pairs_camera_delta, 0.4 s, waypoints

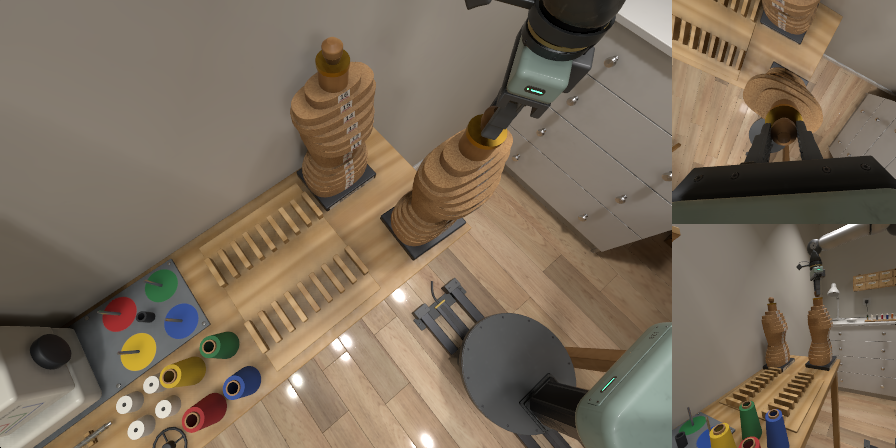R 217 -144 420, 2 33 94, 38 -87 30, 32. Base. Camera 756, -2 -34 -94

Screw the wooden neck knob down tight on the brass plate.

position x=-1 y=+0 z=-1 rotation rx=-0.4 ry=-8.5 rz=-23.7 grip=+13 | base forward=+0 left=+0 turn_left=+0.0
